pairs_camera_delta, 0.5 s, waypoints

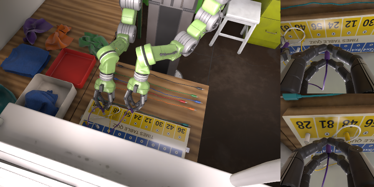R -180 56 919, -17 84 51, 95 27 -13, 0, tips 18 -5 147, 18 7 147, -18 12 147, -18 -6 147. L -29 56 859, -20 80 56, 92 36 -18, 0, tips 18 5 146, 18 -7 147, -18 -9 147, -18 9 147. Base. Camera 942, 2 -48 -88

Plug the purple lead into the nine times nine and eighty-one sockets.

R: position x=+0 y=+0 z=+1 rotation rx=+0.0 ry=-0.1 rz=+0.0 thumb thumb_x=+0 thumb_y=+5 thumb_z=-2 index index_x=+0 index_y=-7 index_z=-3 middle middle_x=+0 middle_y=-8 middle_z=-3 ring ring_x=+0 ring_y=+8 ring_z=-3 | L: position x=+0 y=+0 z=+1 thumb thumb_x=+0 thumb_y=-4 thumb_z=-2 index index_x=+0 index_y=+5 index_z=-2 middle middle_x=+0 middle_y=+6 middle_z=-2 ring ring_x=+0 ring_y=-6 ring_z=-2 | base forward=+0 left=+0 turn_left=+0.0
